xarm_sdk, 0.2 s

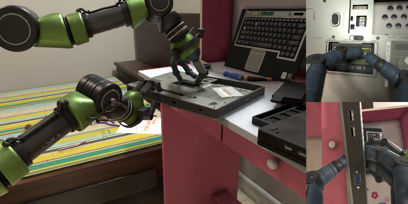R 761 113 16, 82 58 1, -1 0 100, 17, tips 0 -17 143, 12 17 145, -12 17 145. L 887 122 44, 38 29 -88, 30 -94 -18, 26, tips 0 21 142, 12 -1 137, -12 -43 148. Camera 473 -572 258, 36 87 -33, 92 -39 -5
right.set_servo_cartesian([761.0, 113.4, 15.7, 89.5, 0.2, 125.2])
right.set_gripper_position(112)
right.move_thumb(0.0, -16.9, 143.3)
right.move_index(11.5, 16.9, 144.9)
right.move_middle(-11.5, 16.9, 144.8)
left.set_servo_cartesian([886.5, 121.8, 44.0, -168.6, -26.0, 12.8])
left.set_gripper_position(174)
left.move_thumb(0.0, 20.9, 142.3)
left.move_index(11.5, -0.8, 137.1)
left.move_middle(-11.5, -43.1, 148.0)

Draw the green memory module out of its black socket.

right.set_servo_cartesian([763.8, 114.0, 15.7, 90.1, 0.1, 125.2])
right.set_gripper_position(14)
right.move_thumb(0.0, 10.5, 128.4)
right.move_index(11.5, -6.1, 135.1)
right.move_middle(-11.5, -4.7, 135.6)
left.set_servo_cartesian([882.0, 118.9, 46.8, -168.7, -25.6, 13.0])
left.set_gripper_position(72)
left.move_thumb(0.0, -10.3, 124.6)
left.move_index(11.5, 0.1, 136.8)
left.move_middle(-11.5, 4.4, 132.6)
